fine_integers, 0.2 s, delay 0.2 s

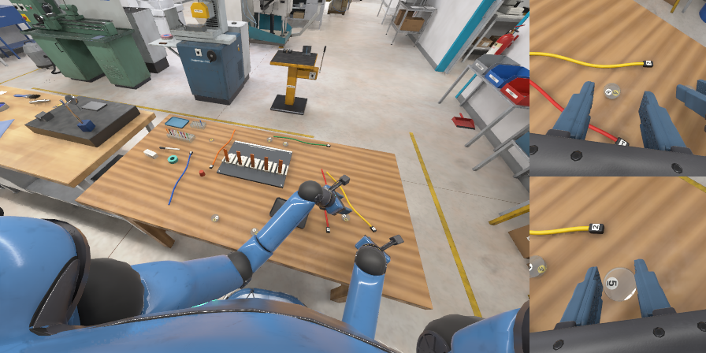R 374 -374 69, 49 -48 -72, -70 -71 0, 38. L 486 -246 159, 28 -70 -66, -93 -37 0, 52. Base. Head 8 52. Camera 105 10 766, 62 8 -78, 14 -99 0
37355,-37378,6907,24821,-10165,9966,3845,48601,-24609,15902,20724,-13972,9432,5248,0,0,0,1358,9002

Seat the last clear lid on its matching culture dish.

37327,-37356,10858,24807,-10180,9947,3544,48603,-24601,15905,20726,-13971,9432,5248,9,11,0,1360,9001
